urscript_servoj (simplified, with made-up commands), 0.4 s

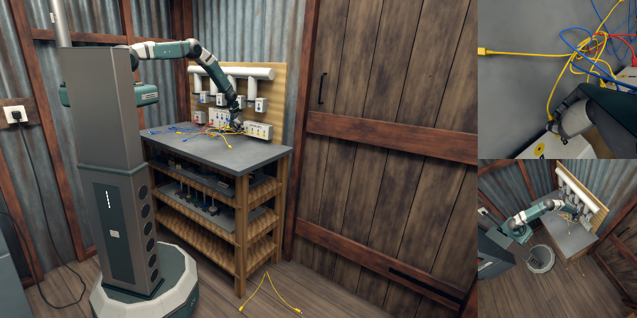R joints 30 75 65 23 -111, 610 -367 909, 9 -71 -70, 29 69 -66, 1, tips 17 34 125, 16 56 126, 6 45 63. Torso joints 844. Base. Camera -915 -795 1325, 90 26 -35, 29 -96 1
servoj([0.5323, 1.3060, 1.1330, 0.4080, -1.9386])
rq_move(253)
set_thumb([0.017, 0.034, 0.125])
set_index([0.016, 0.056, 0.126])
set_middle([0.006, 0.045, 0.063])
set_torso([0.844])
set_base([0.000, 0.000, 0.0000])

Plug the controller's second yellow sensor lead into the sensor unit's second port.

servoj([0.5327, 1.3554, 1.0082, 0.4792, -1.9402])
rq_move(255)
set_thumb([0.019, 0.065, 0.111])
set_index([0.022, 0.026, 0.110])
